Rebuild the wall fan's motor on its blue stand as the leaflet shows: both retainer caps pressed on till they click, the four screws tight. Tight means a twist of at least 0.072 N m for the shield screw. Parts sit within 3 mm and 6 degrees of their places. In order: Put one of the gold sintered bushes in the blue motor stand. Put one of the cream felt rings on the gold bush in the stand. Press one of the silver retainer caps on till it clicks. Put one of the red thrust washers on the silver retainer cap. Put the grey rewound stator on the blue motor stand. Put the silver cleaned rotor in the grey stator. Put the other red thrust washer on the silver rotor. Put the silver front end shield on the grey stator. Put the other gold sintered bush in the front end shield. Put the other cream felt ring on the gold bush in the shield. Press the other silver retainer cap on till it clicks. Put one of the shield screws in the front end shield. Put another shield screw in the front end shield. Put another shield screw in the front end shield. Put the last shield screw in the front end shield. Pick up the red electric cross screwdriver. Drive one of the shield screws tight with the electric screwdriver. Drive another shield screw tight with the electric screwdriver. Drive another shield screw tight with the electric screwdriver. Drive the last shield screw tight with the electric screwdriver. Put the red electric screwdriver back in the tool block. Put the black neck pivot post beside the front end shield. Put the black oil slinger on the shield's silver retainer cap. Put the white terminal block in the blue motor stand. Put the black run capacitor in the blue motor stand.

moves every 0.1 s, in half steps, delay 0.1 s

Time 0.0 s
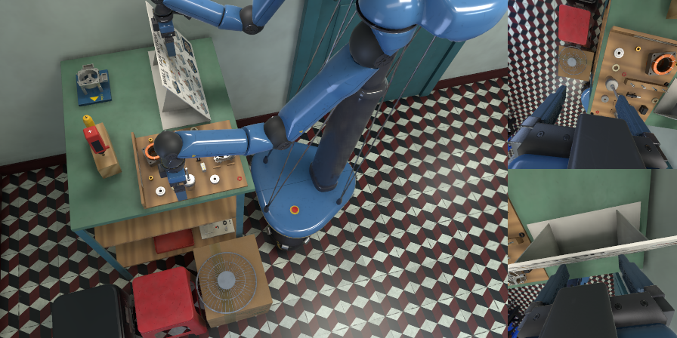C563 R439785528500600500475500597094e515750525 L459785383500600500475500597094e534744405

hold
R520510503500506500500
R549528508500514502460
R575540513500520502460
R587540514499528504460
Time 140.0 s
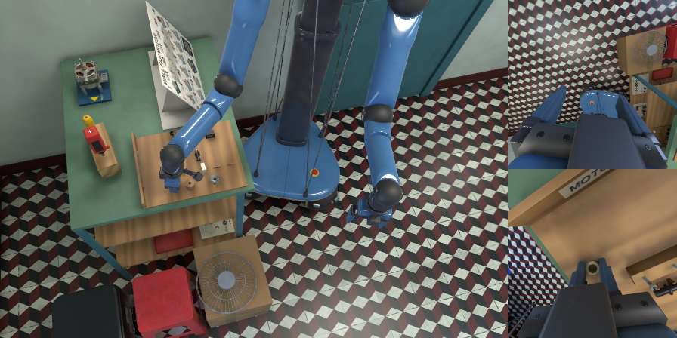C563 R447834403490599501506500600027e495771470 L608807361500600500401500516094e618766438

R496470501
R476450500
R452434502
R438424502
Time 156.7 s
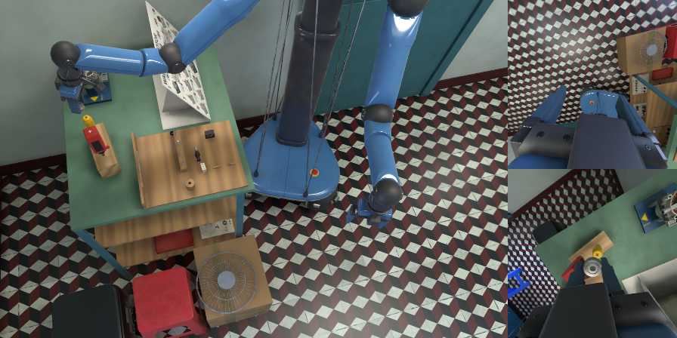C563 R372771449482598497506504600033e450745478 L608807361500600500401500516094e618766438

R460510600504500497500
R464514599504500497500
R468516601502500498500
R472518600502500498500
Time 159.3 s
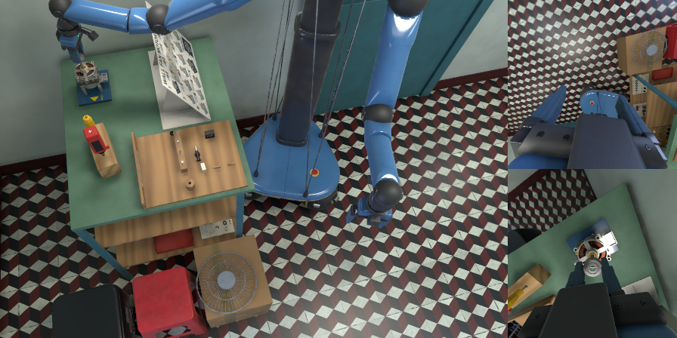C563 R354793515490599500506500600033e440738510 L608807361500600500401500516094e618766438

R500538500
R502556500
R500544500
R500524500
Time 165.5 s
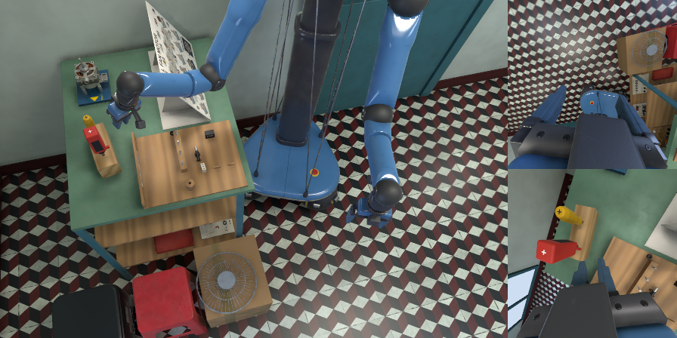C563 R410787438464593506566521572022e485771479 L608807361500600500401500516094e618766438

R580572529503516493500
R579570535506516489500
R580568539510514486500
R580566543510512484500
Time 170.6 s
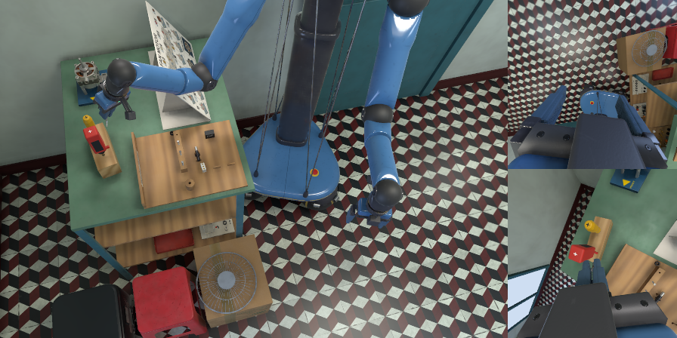C563 R393765436455589503556525579008e471761471 L608807361500600500401500516094e618766438

R413450525510482500500
R413460535510482498500
R413474547510482496500
R416490557510482496500
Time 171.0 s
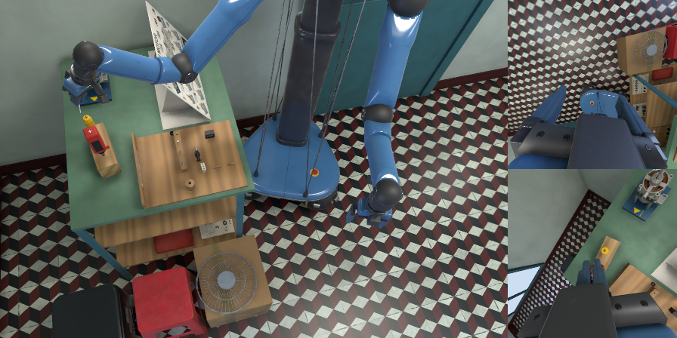C563 R373756443456590504545518588008e457749472 L608807361500600500401500516094e618766438

R426510569510482496500
R438526577509482494500
R451536585507484495500
R460538590507484495500
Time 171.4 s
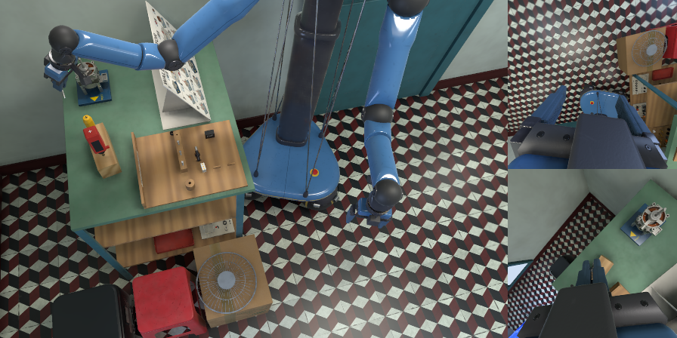C563 R359761460460591505533510594008e449745481 L608807361500600500401500516094e618766438

R466540591507484493500
R471540592507484493500
R475540593505484493500
R477542593505486493500
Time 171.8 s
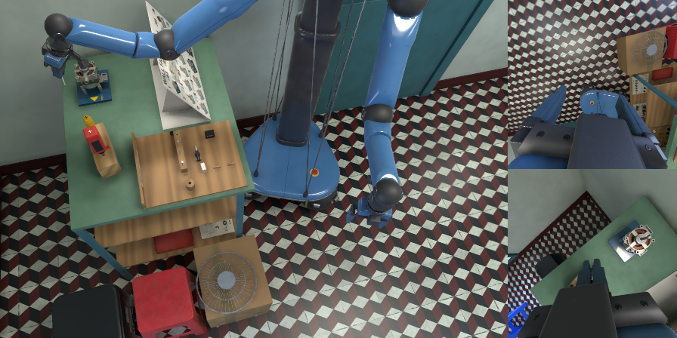C563 R352770480465593504522504598008e446745492 L608807361500600500401500516094e618766438

R477540593503486493500
R479540593503486493500
R481542592503488495500
R483546592501490496500
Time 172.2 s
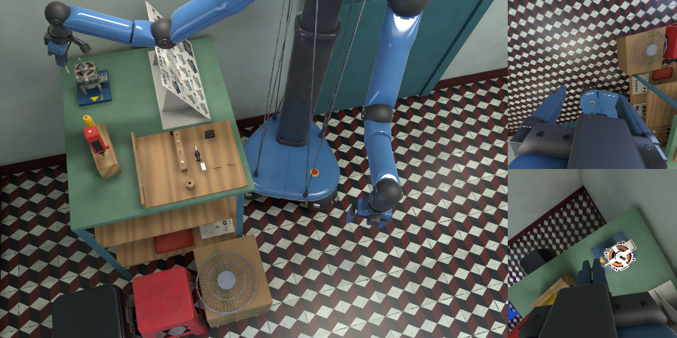C563 R347779501469595503511500599008e443743502 L608807361500600500401500516094e618766438

R483548590501494496500
R485548582499498496500
R490540562
R492526540
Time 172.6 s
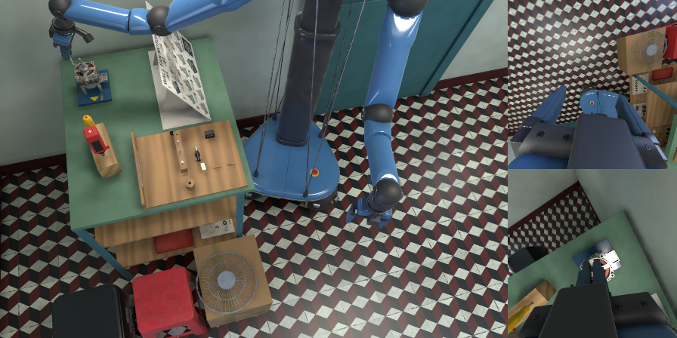C563 R344790518472596502509501600008e440738511 L608807361500600500401500516094e618766438

R497514519
hold
hold
hold
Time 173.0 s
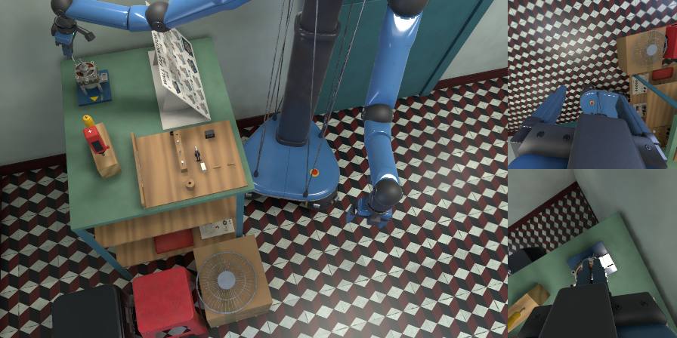C563 R344792521472596502509500600008e440737512 L608807361500600500401500516094e618766438

hold
hold
hold
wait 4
R500508500
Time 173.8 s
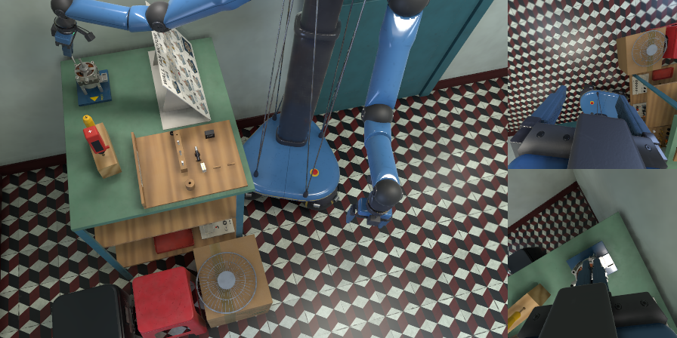C563 R344792521472596502509500600008e440737512 L608807361500600500401500516094e618766438

R498518500
R498518500
R500516500
R500526500
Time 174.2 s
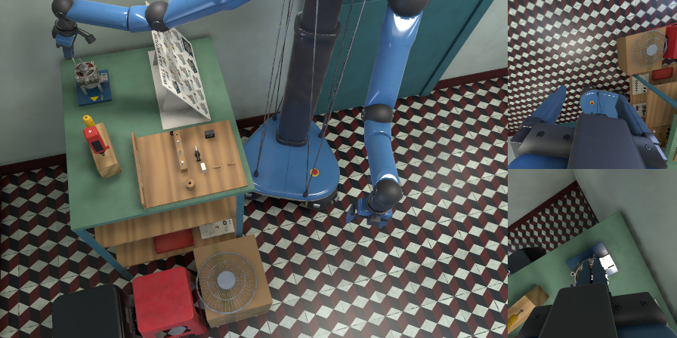C563 R343795521472596502509500600008e440737512 L608807361500600500401500516094e618766438

R500536500
R500538502
R502538502
R500526500
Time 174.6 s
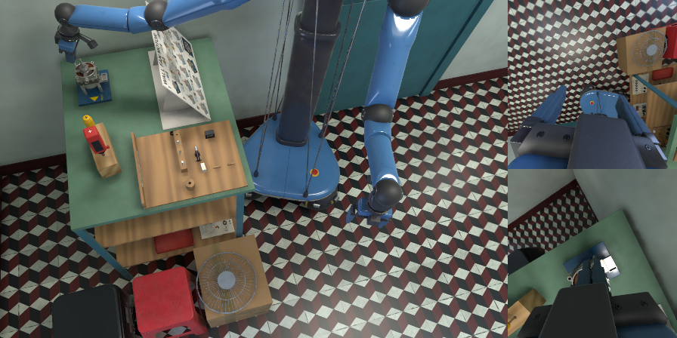C563 R343803521472596502509500600008e439736512 L608807361500600500401500516094e618766438

R500514500
hold
hold
hold
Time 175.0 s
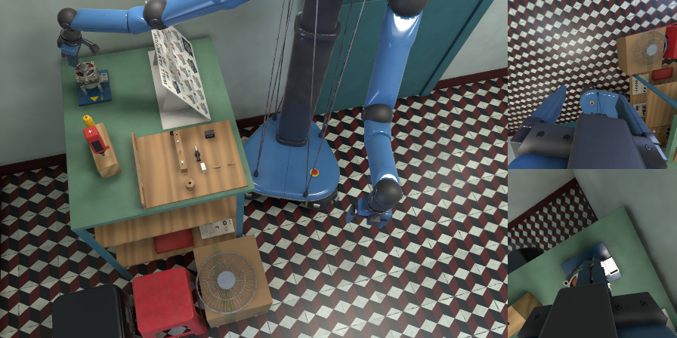C563 R343806521471596502509500600008e438735512 L608807361500600500401500516094e618766438

R500498500502500500510
hold
hold
hold
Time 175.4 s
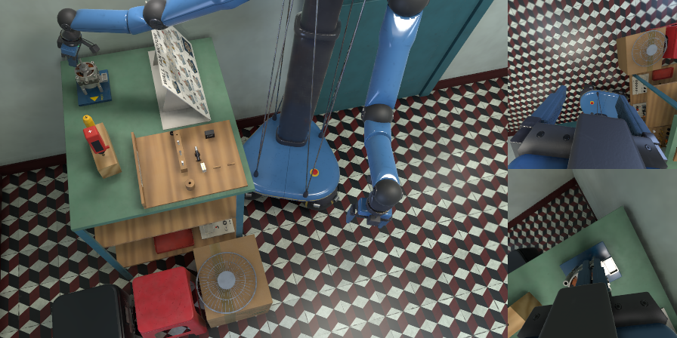C563 R343806521472596503509499600008e438735512 L608807361500600500401500516094e618766438

hold
hold
R500494500
R500482500
R501468480
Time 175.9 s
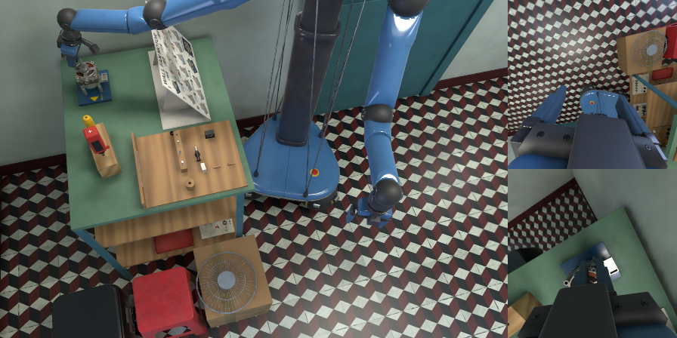C563 R343805521472596503509499600018e439735512 L608807361500600500401500516094e618766438

R501456445
R503450418
R505446408
R510446403500500498500
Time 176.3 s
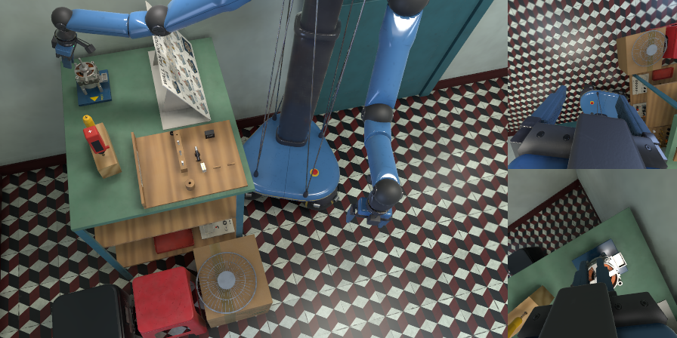C563 R343796510471596503509499600018e440738507 L608807361500600500401500516094e618766438

R514450402
R518452404498500498504
R523454405
R525456405
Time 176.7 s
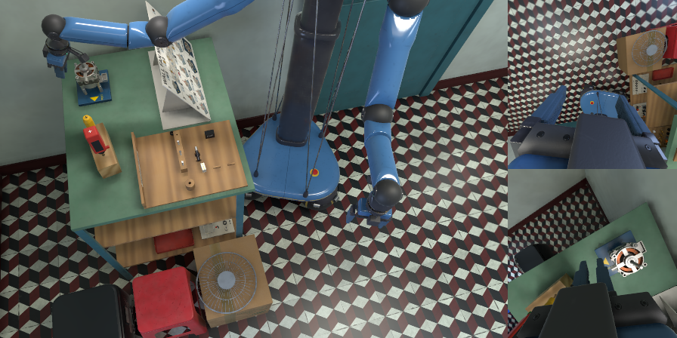C563 R347784486472596502509500600020e442740494 L608807361500600500401500516094e618766438

R530458402
R536460403500498500500
R541464404498498500500
R545468407
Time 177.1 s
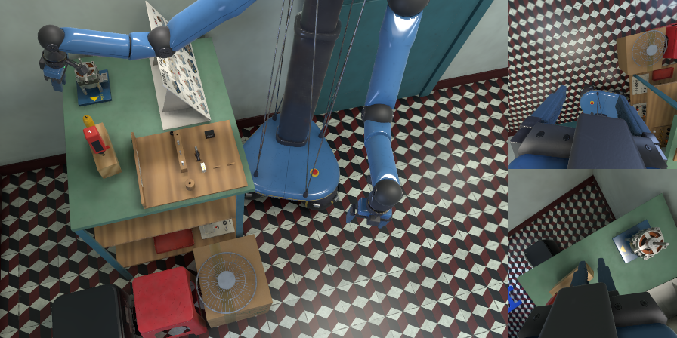C563 R354774464472596502508500600022e445741483 L608807361500600500401500516094e618766438

R554470410
R563476415498498500500
R570484419496498501500
R580496430496500501500
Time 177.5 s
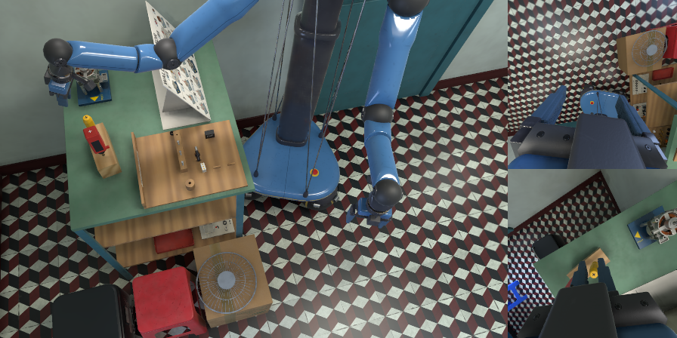C563 R367769445471596500507502600022e452745474 L608807361500600500401500516094e618766438

R590508444496500501500
R597524462
R598540480498498500500
R595552496
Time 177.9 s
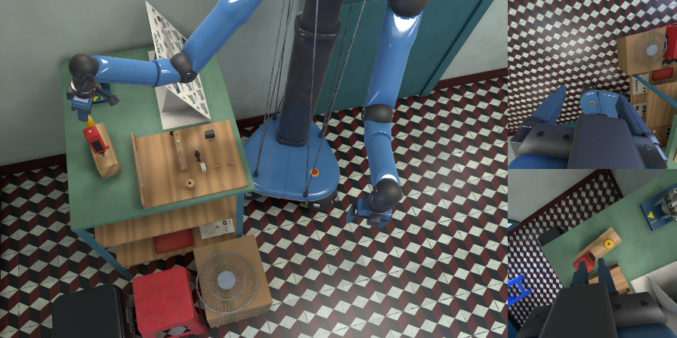C563 R384770434470596498507504600022e461754471 L608807361500600500401500516094e618766438

R593560509498500498500
R590566515497500496500
R586568518
R585570520501500496500
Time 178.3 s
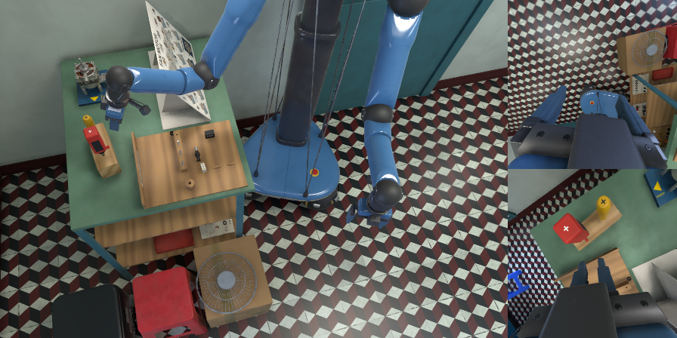C563 R407785435471596496506506600022e483770479 L608807361500600500401500516094e618766438

R585572520503500493500
R585570520503500493500
R585570520505500493500
R585570522505500491500
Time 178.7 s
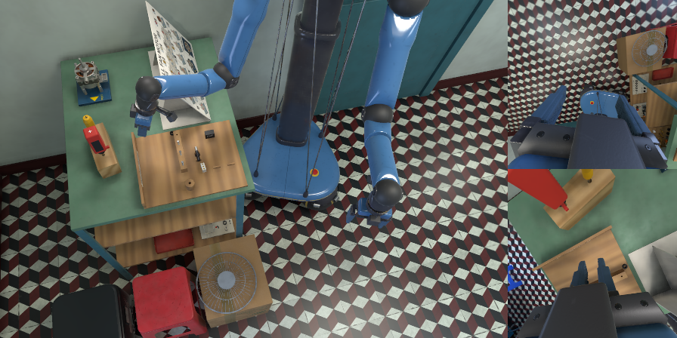C563 R426801440475597498507504600022e499778489 L608807361500600500401500516094e618766438

R585568522505500491500
R574558518
R557542515501500496500
R536524510502500498500
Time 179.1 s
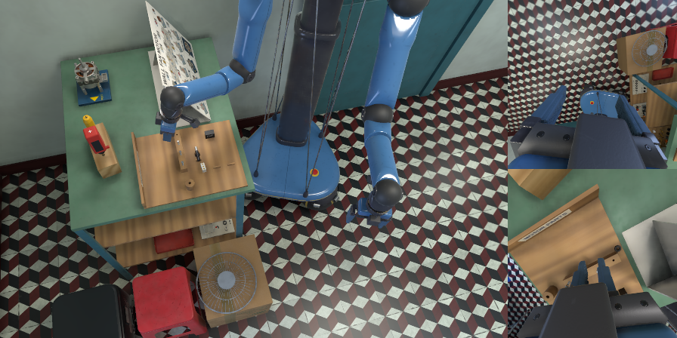C563 R443814444479598501507501600022e511781498 L608807361500600500401500516094e618766438

R515510504
hold
hold
hold
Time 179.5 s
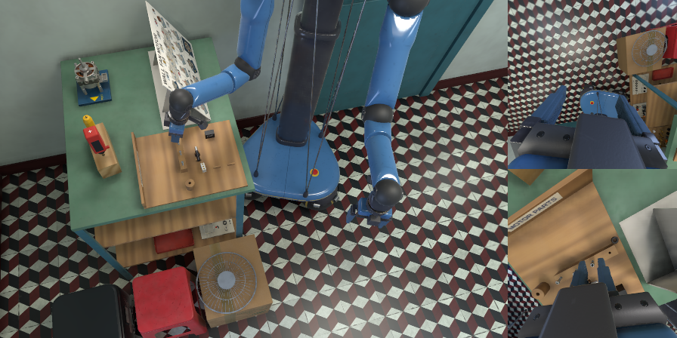C563 R447817445480598501507500600022e512781499 L608807361500600500401500516094e618766438

hold
hold
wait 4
R500502498
R501508496
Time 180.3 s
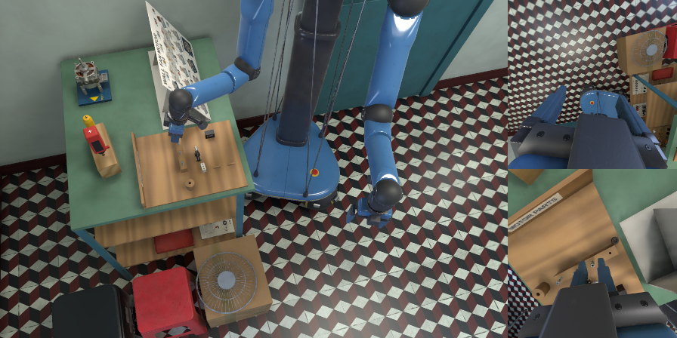C563 R446817445480598501507500600022e512781499 L608807361500600500401500516094e618766438

R502524498
R502538500
R500526500
R500508500
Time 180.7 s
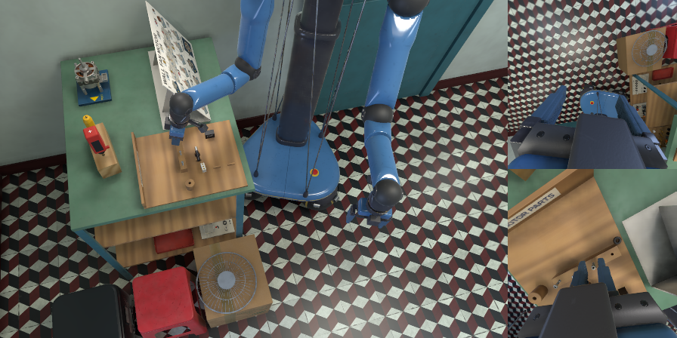C563 R447823444480598502507500600022e513781500 L608807361500600500401500516094e618766438

hold
R500500500500500498478
R500498500
hold
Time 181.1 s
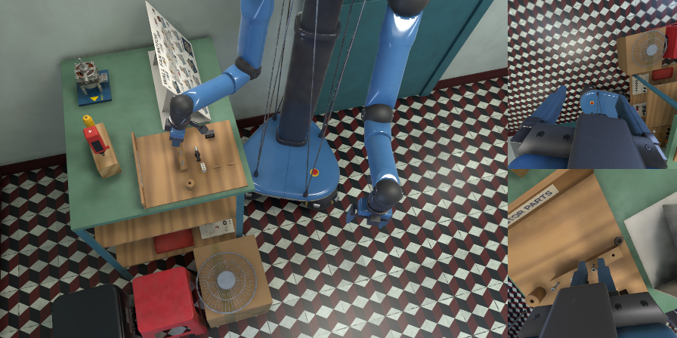C563 R447823444481598501507500600022e512781500 L608807361500600500401500516094e618766438

hold
hold
hold
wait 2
R500480500
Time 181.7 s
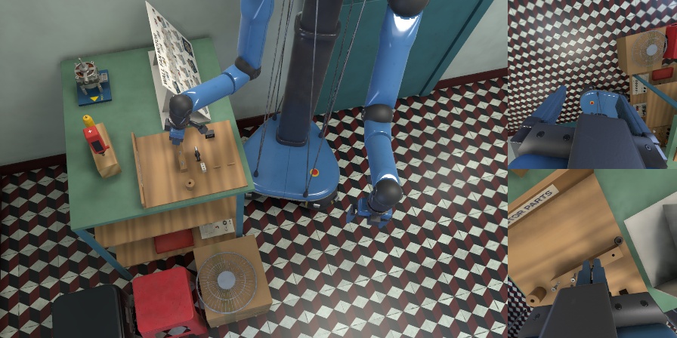C563 R447823444481598501507500600008e512781500 L608807361500600500401500516094e618766438

R500460500
R500450500
R495452497
R472458476
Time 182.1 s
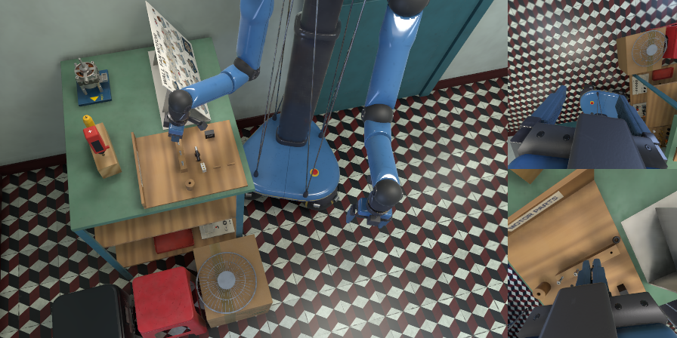C563 R446814444480598501507500600008e510781498 L608807361500600500401500516094e618766438

R445464452
R429464441500498500500
R423462440
R421462442
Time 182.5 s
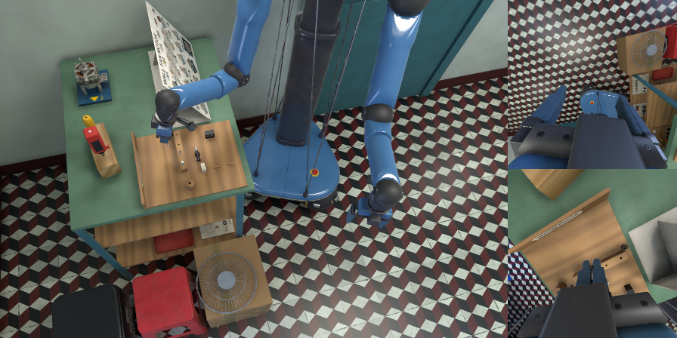C563 R436807435481598501506500600008e500778487 L608807361500600500401500516094e618766438

R422460444
R420460446
R417460451498498502500
R415460453
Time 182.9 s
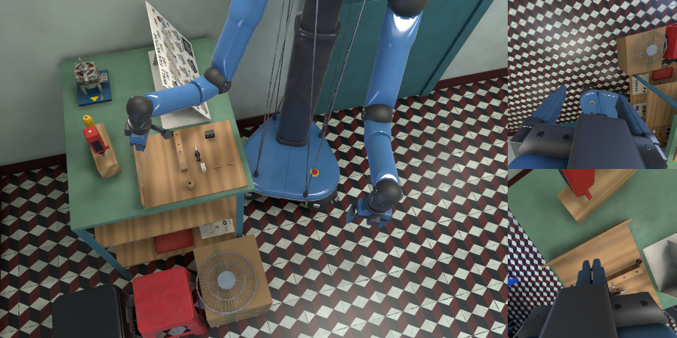C563 R416797421481598501506500600008e480766471 L608807361500600500401500516094e618766438

R414462456
R411462462
R408460469498498502500
R405460477
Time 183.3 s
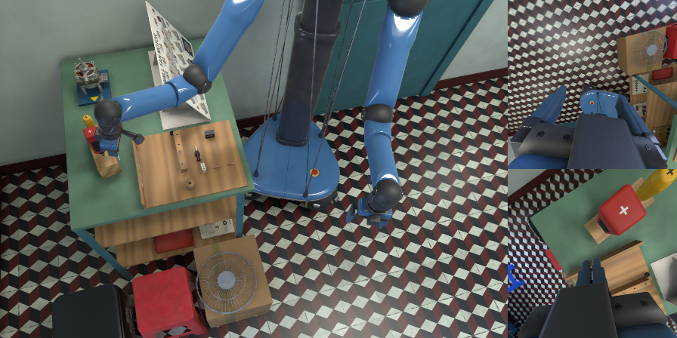C563 R397789412480598501505500600008e465750461 L608807361500600500401500516094e618766438

R403462490498498502500
R402466508
R405472528
R417480552500498500500
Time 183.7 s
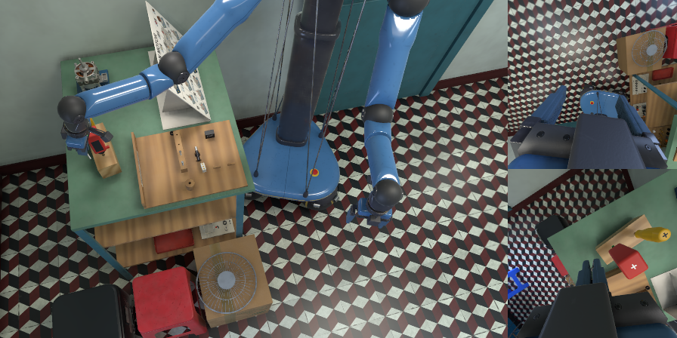C563 R375781411480598500504500600008e450729458 L608807361500600500401500516094e618766438

R429488573
R442498589498498502500
R455504597
R468510599
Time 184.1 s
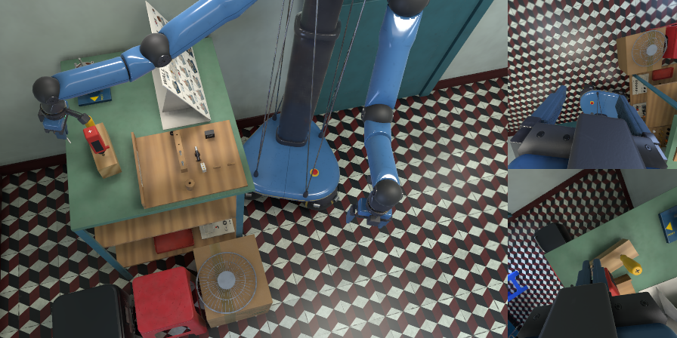C563 R361780428480598500502501600008e443727467 L608807361500600500401500516094e618766438

R472510600502498500500
R476514601
R481516603
R485518602
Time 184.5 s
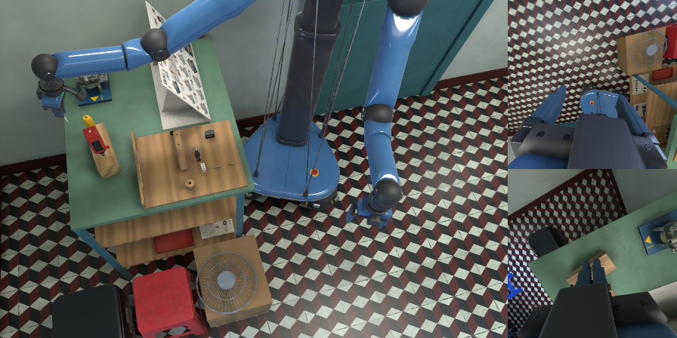C563 R355782450479598500501500600008e442733479 L608807361500600500401500516094e618766438

R485518602
R485518602500498498500
R487518602
R489520603
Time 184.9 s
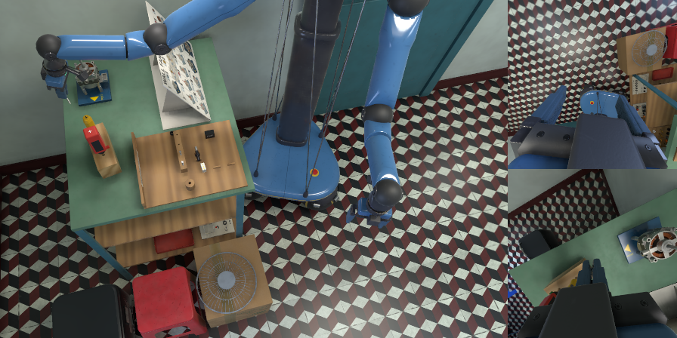C563 R352786470480598500500500600008e441736488 L608807361500600500401500516094e618766438

R487518604502500500500
R487516602
R488514595
R490510577
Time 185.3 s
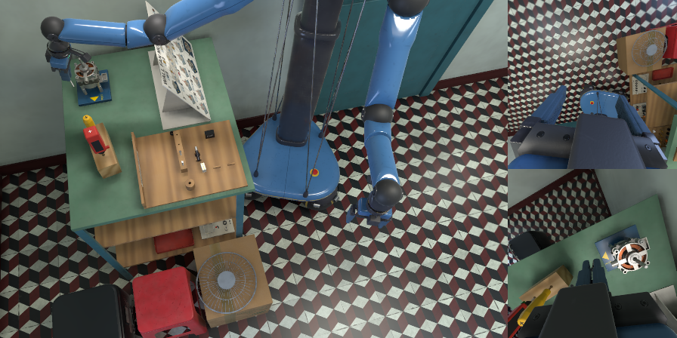C563 R349791495481598500500500600008e439737502 L608807361500600500401500516094e618766438

R495506554
R498504527
R499500508
hold
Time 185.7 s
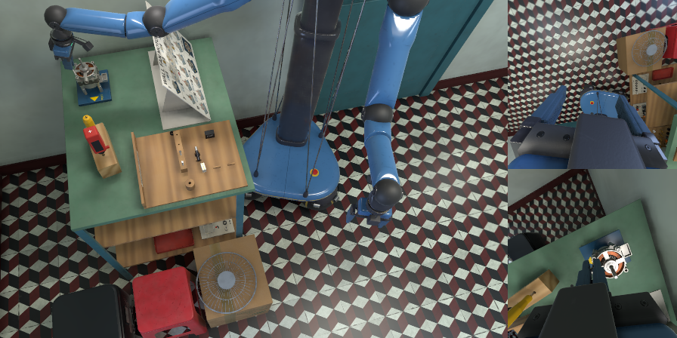C563 R347792505481598500500500600008e439736505 L608807361500600500401500516094e618766438

hold
hold
hold
hold
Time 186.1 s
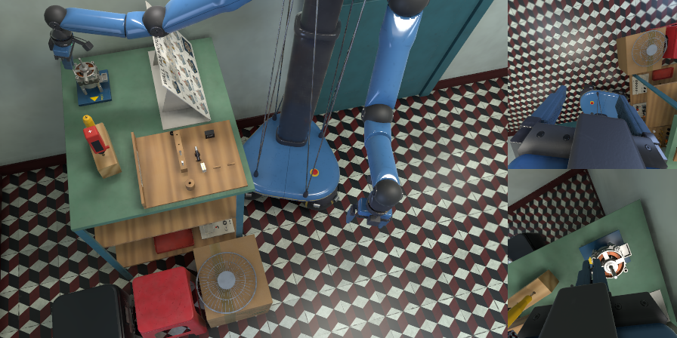C563 R347792505481598500500500600008e439736505 L608807361500600500401500516094e618766438

hold
hold
R500508500
R500516498
R500518500498500500500
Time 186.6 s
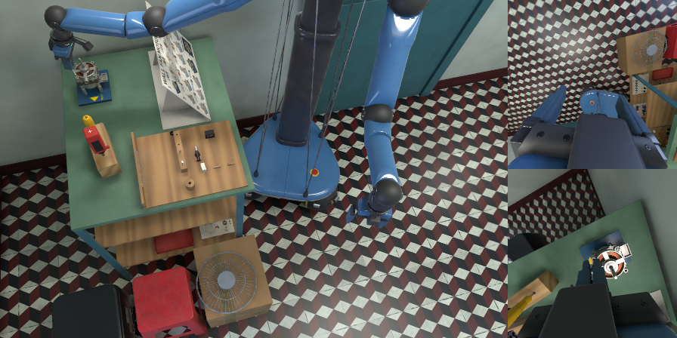C563 R347793505481598500500500600008e439736505 L608807361500600500401500516094e618766438

R500518500
R502526500
R502534500
R500538500
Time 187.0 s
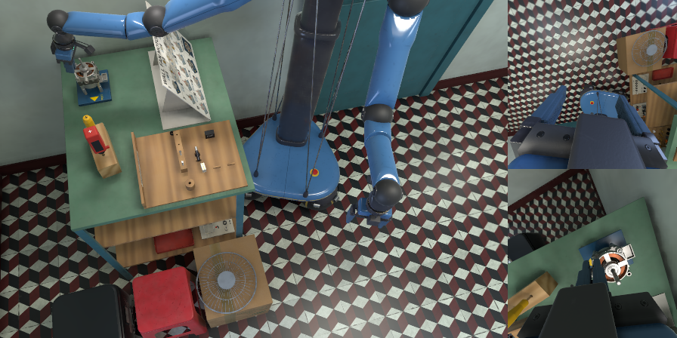C563 R347799505481598500500501600008e439736505 L608807361500600500401500516094e618766438

R500538500
R500526500
R500512500
R500504500
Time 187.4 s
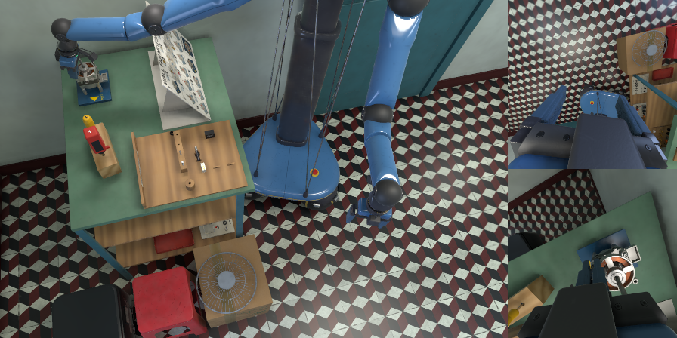C563 R347806505481598500500500600008e438734505 L608807361500600500401500516094e618766438

hold
hold
hold
R500500498500500500510
hold
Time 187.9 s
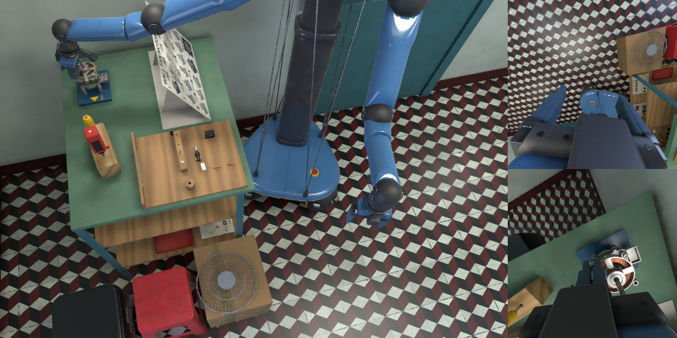C563 R347806505480598500500500600008e437734505 L608807361500600500401500516094e618766438

hold
hold
R500492500
R500482502
